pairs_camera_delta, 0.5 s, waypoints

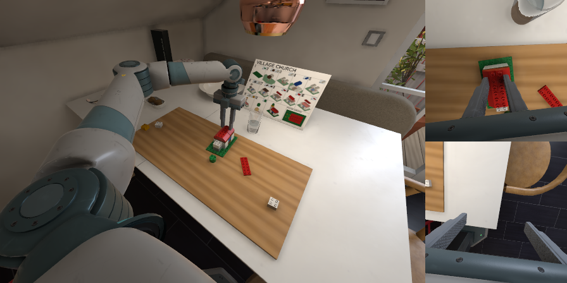R 471 170 176, 0 73 69, 78 43 -45, 128. L 69 -76 779, 0 73 68, 85 36 -38, 32. Base. Head 38 43. Camera 576, 0 -73 -69

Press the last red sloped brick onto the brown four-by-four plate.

R: position x=+0 y=+0 z=+0 rotation rx=+0.0 ry=+0.0 rz=+0.0 | L: position x=+0 y=+14 z=+12 | base forward=+0 left=+0 turn_left=+0.0
